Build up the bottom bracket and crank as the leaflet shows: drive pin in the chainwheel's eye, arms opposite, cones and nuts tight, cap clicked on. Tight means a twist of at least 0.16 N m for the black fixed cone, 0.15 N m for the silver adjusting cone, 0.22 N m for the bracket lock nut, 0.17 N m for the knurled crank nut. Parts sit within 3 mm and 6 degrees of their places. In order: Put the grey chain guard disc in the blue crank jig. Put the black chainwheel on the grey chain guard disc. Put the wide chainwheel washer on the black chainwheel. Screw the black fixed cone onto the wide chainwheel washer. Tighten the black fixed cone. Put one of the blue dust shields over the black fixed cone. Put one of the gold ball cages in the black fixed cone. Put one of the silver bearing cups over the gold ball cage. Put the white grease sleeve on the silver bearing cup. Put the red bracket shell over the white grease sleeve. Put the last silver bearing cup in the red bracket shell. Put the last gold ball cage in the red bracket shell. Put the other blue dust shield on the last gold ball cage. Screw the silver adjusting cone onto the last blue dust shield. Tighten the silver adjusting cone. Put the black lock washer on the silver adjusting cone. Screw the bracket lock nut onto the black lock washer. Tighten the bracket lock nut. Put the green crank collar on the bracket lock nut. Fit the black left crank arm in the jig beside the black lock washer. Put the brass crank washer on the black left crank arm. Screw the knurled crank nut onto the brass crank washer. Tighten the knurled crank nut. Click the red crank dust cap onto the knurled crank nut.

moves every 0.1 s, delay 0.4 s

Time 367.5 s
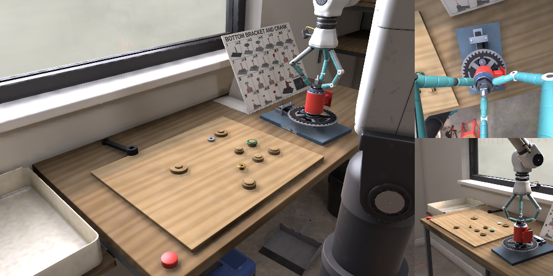C527 R590600524500600500600500509040t500474667i523513667m477513668e630464472

R499499498500435500500
R500498499500453500500
hold
hold
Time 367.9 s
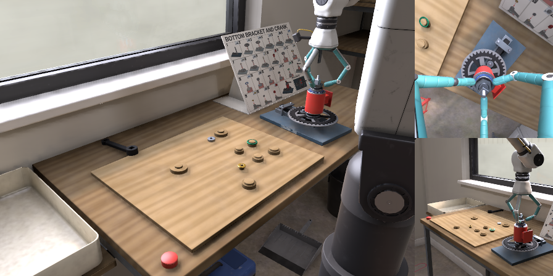C527 R590600524500600500565500576040t500474667i523513667m477513668e633467471

hold
hold
R499499498500500500500
Rt500505500i496498500m504497500
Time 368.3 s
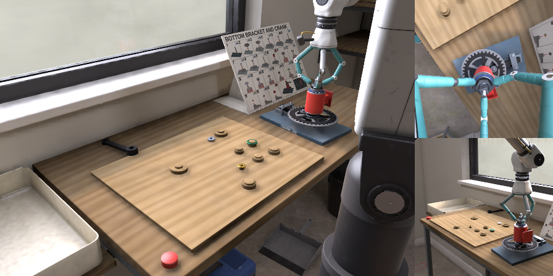C527 R590599524500600500520500598040t500474667i523513667m477513667e635470470

hold
R500499499500502500500t500505500i496498500m504497500
R500499499500503500500t500505500i496498500m504498500
R500498499500507500500t500505500i496498500m504498500
R500498499500514500500t500499500i496497500m501500500
R500499499500528500500t500503498i497498498m503498498
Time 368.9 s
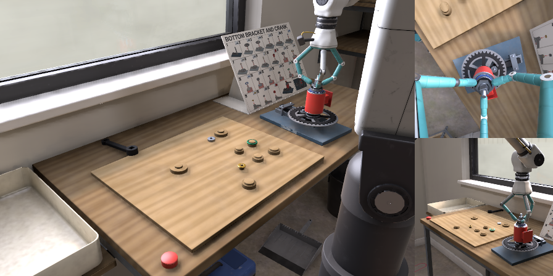C527 R590600524500600500519500598033t500478667i520512667m480511667e635470470

R500499499500544500500t500509495i491495495m509494494
R500499498500558500500t500511494i489495494m511492493
R499498499500565500500m510493495e492497505
R500498499500567500500
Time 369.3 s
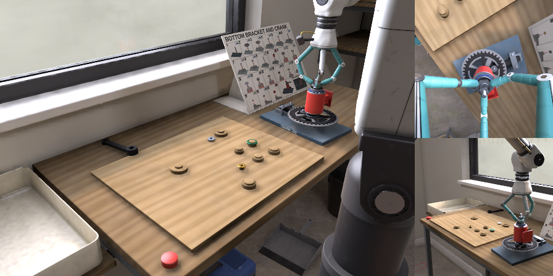C527 R590599524500600500526500597027t500480668i518510668m483510668e635469470

R500498499500568500500i489494494m511492494
R500498499500568500500t500510495i488494493m513491493
R500499499500569500500t500511494i486493492m514491491
R500498499500568500500t500512494m515491491e491496505
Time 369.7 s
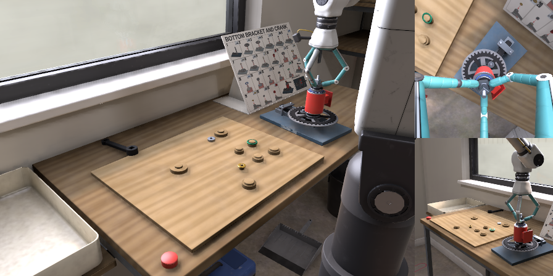C527 R590600524500600500574500567025t500482666i517510667m484510667e633467471

R500499499500568500500t500510496
R500499498500568500500t500508497i486491491m516491490
R500499498500568499500
R500499498500568499500
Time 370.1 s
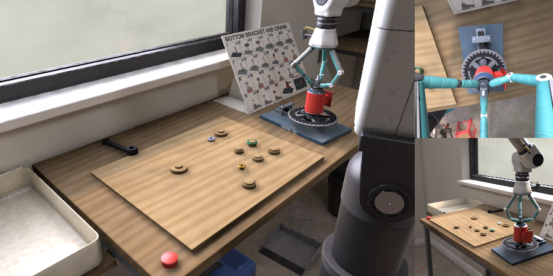C527 R590600524500600500600500496024t500483665i516510667m483510667e630464472

R500499498500568499500
R500499498500569500500e488497506
R500499498500569500500
R500499499500569500500t500508498i486492491m517492490
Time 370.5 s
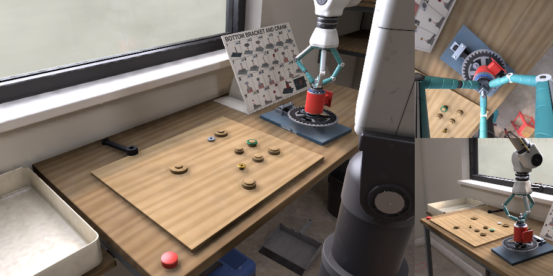C527 R590599524499600500569500427023t500484664i516510667m483509667e626461473

R500499499499568500500
R500499499500568500500
R500500499500568500500
R500500499500568500500
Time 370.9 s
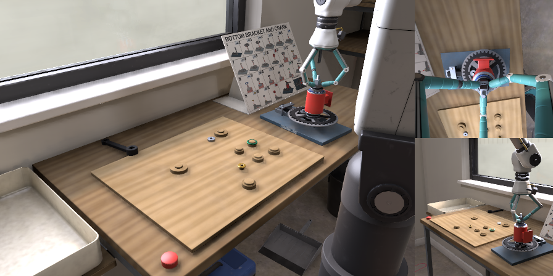C527 R590599524500600500508500400023t500484665i516510667m483509667e622457475

R500500499500568501500
R500500499500568501500
R500500499500568501500
R500500499500568500500i485492490m517492489e482499506
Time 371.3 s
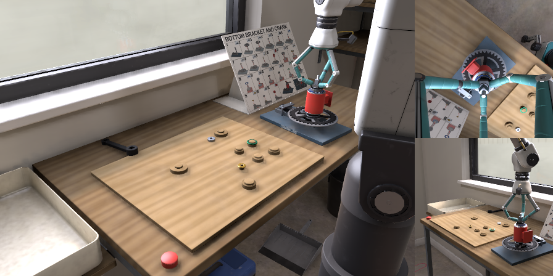C527 R590599524500600500435500424023t500484665i516510667m483509667e615453476

R500500499500568500500
R500500499500557501500
R501500499500536501500
Rt500507498m518493489
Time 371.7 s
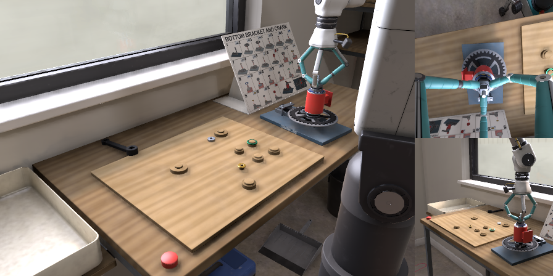C527 R590599524500600500400500501023t500484665i516510667m483509667e608449478

hold
hold
hold
R500499499500500500500
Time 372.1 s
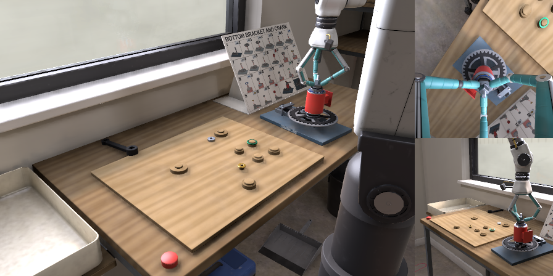C527 R590599524501600500422501562023t500484665i516510667m483509667e602448479

hold
hold
hold
R500499499500500500500
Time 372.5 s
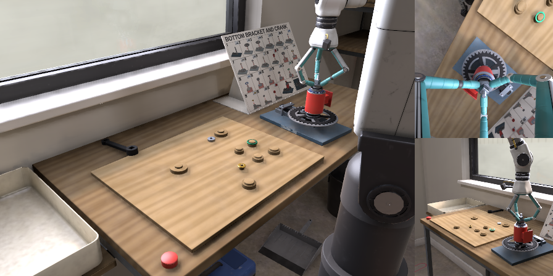C527 R590599524501600499424501566023t500484665i516510667m483510667e602448479

Rt500506499
hold
hold
Ri485493490m517494489
R501500499501498501500t500503499i493497496m509497496
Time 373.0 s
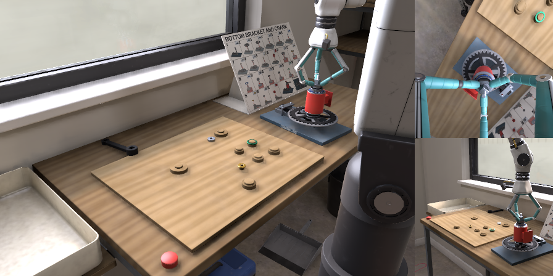C527 R590599524501600499425501566023t500484666i516510667m483509667e601447479

R501501499501495501500t500499500i500500501m500500501
R501501499501489501500i501500500m499500500
R501501499501480501500t500498500i502501500m498501500
R500501499500463501500t500497500i502501500m497502500
R500501499500448501500t500495501i503502500m497502500
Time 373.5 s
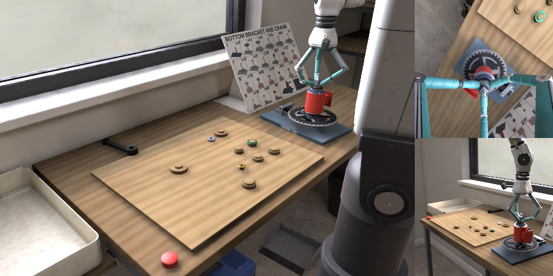C527 R590599524501600499425502566023t500484666i516510667m484510667e601447479

R500500499500437500500t500491501i506503500m495503500
R500500499500433500500t500491501m497502500
R499499499500432500500t500494501i503501500m498501500
R500499498500432500500t500499501i500499500
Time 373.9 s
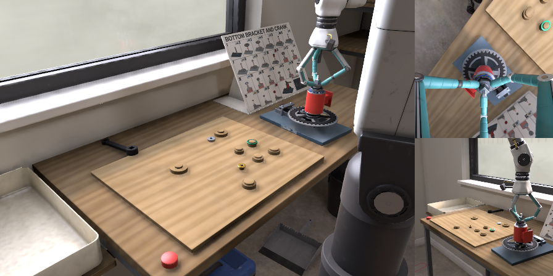C527 R590599524500600500413500550027t500482665i518511667m482510667e604448479

R500498498500432500500t500502500
R500498498500432500500t500502500e523518497
R500498498500432500500
R500499499500432500500
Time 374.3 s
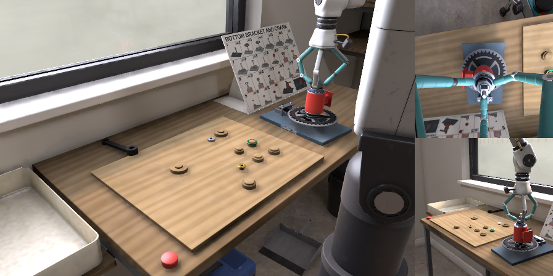C527 R590600524500600500402500479042t500472667i523514667m477513667e611451478

R500499499500432500500
R499499499500432500500
R499499498501432500500
R500499498501432500500
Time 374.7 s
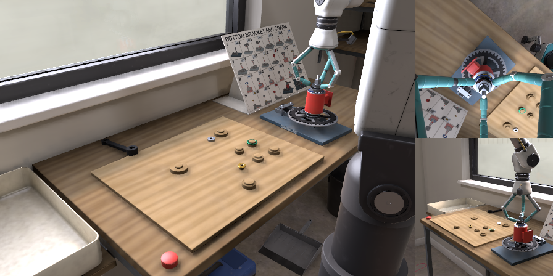C527 R590600524500600500446500416040t500474667i523513667m477513667e618455476

R500498498501432500500
R500498499500432500500e514518498
R500498499500432500500
R500499499500432500500
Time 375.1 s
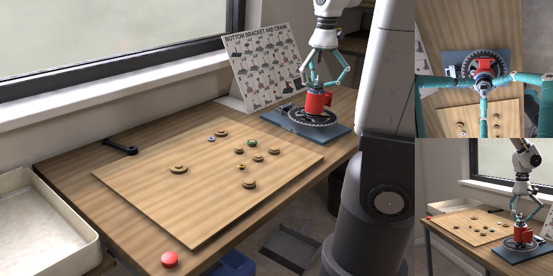C527 R590600524500600500520500402040t500474667i523513667m477513667e623459474

R500499498500432500500
R499499499501432500500
R499499498501431500500
R499499499501431500500
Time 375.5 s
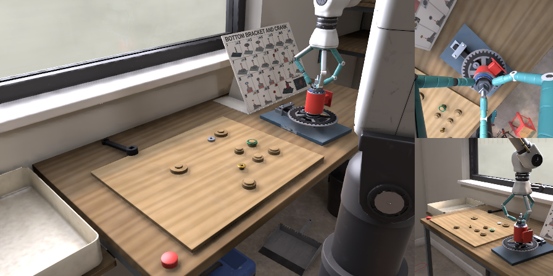C527 R590600524500600500583500444040t500474667i523513667m477513667e628462473

R500498498500432500500e508516499
R500498499500432499500
R499498499500432500500
R500499498500435500500
